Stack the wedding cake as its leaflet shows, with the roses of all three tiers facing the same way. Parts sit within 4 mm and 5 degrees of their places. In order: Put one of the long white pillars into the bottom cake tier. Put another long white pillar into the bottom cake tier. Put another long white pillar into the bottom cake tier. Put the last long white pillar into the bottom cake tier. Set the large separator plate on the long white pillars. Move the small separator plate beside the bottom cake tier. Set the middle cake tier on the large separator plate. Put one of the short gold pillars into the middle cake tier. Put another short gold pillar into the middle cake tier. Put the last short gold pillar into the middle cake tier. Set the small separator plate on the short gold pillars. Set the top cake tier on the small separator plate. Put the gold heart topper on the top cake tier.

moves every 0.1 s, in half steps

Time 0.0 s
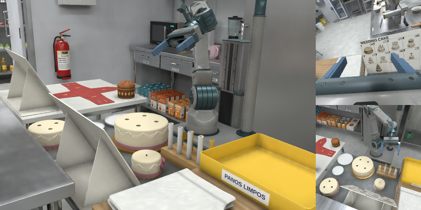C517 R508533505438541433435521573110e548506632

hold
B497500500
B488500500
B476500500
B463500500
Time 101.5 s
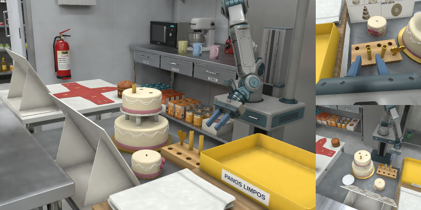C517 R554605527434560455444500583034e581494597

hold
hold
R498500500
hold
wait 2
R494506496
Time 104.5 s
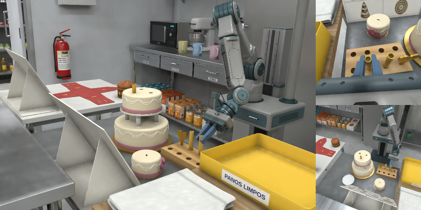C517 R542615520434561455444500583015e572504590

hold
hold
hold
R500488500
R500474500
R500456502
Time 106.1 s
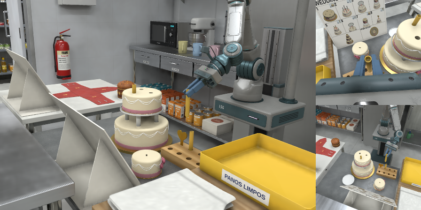C517 R527573533425561475469500595015e589483613

R437426553500520500500
R435426555500520500500
R435428555500522500500
R433434557500522502500
R433442563502522502500
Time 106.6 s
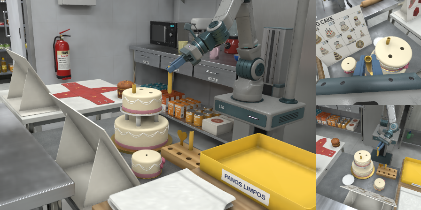C517 R510555547421561490488500599015e593479622

R432458575502522500500
R432474581500522500500
R432488585500522500500
R434496587500522500500
R440502583500520500500
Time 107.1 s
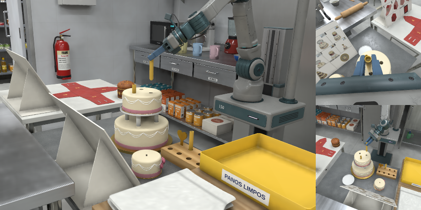C517 R492548568421561506508500600015e591479626

R446506575500516502500
R463524551500512502500
R479544528
R492546512
R498534504
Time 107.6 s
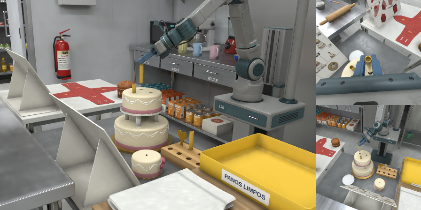C517 R483556580422561513517500599015e586480626

R502518500
hold
hold
hold
R500510500500502500500
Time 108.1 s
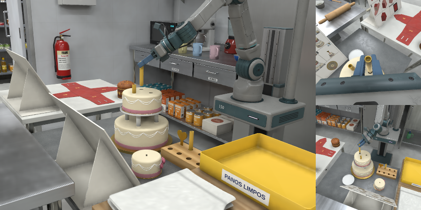C517 R483558580422561513516500599015e585480626

R500526500
R500548500e476510493
R500562500
R500572502
R500570498
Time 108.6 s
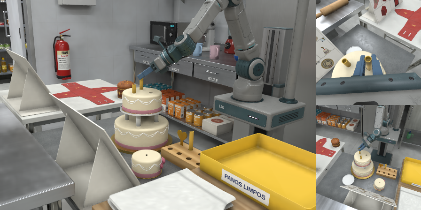C517 R483572580422561514517500599015e579483623

R502554500
R500536502
R500518502500500498500
R500506500500500498515
hold
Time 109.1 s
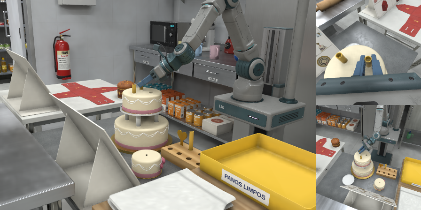C517 R483579580422561514517500599028e575486620

hold
hold
hold
hold
R504488500
R508474498
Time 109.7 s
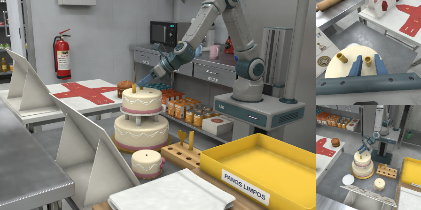C517 R484577580422561514517500599030e576486620

R518452496500498502500
R528442489
R540450479500496500500
R551472465500494500500
R565498451500490500500
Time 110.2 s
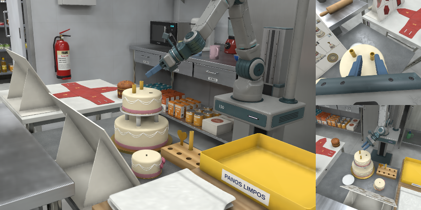C517 R494567574421561510513500599030e585481623

R575516442500490500500
R579528438500490500500
R579538438500488500500
R575546440500488500500
R575550442500488500500
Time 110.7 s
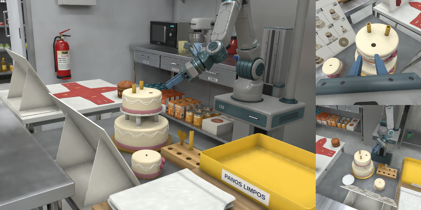C517 R514576559420560502503500600030e589481618

R573556444500488498500
R571558444500488498500
R569564446500490500500
R567564447500490500500e481532446
R569564446500488500500
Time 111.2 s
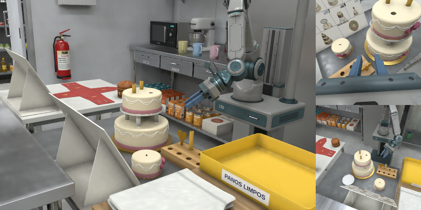C517 R532592544421561494493500600030e586487605

R567562449500488500500
R563558453502488500500
R555550457500490500500
R539536469500494500500
R526522481500496500500
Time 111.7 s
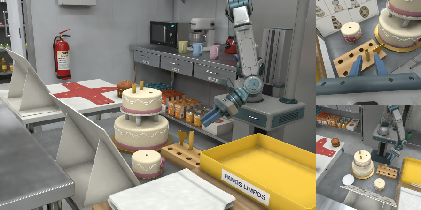C517 R546604534421560488485500599030e584496591

R512510494
hold
hold
hold
R492506498500500498500
R482514496
